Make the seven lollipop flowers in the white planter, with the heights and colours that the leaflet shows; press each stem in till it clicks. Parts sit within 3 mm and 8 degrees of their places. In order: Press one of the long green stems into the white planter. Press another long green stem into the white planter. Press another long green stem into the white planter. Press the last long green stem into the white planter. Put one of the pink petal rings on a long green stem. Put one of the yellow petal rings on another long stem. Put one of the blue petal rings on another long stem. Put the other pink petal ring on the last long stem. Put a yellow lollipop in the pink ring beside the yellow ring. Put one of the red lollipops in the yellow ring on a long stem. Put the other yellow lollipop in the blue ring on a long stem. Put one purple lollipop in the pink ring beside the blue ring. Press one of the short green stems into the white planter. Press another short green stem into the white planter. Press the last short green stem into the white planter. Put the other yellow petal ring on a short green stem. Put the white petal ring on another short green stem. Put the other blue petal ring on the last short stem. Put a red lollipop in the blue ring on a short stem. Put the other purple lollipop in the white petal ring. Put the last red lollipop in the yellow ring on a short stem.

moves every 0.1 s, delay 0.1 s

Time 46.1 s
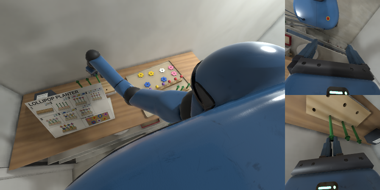C560 R412661387465591524442500418011e489624319 L441690224500600500418500443094e486624159

R500509499
R500511500500499500500
R500514500
R501514500
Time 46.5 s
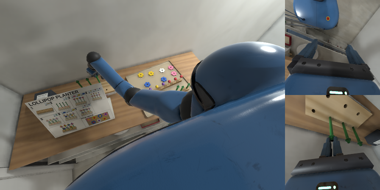C560 R411663387465590525443500418011e489624319 L441690224500600500418500443094e485624159

hold
hold
R501503500
R501499500
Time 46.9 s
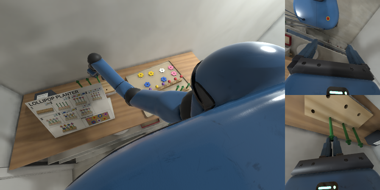C560 R411665387464590525443500418011e490625319 L441690224500600500418500443094e485624159

R500498500
hold
hold
R501498499501500500519
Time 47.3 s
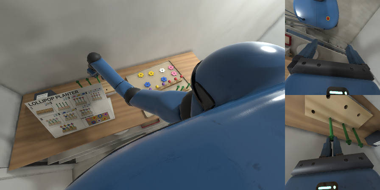C560 R412665387465591524443500418011e490624318 L441690224500600500418500443094e486624158

hold
hold
hold
hold
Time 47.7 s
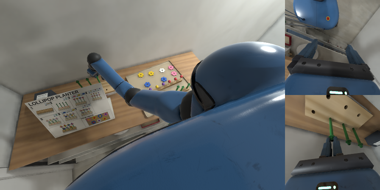C560 R412664387465590524443500418019e490625318 L441690224500600500418500443094e486624158

hold
R500499500
R500494500
R501488500
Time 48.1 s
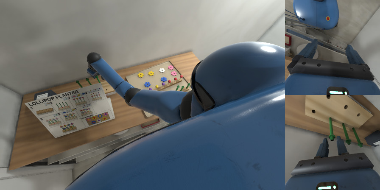C560 R412664387465590525443500418030e490625318 L441690224500600500418500443094e486624159

R508483500499502500500
R518479499500505500500
R534479498500508500500
R549482498500511500500
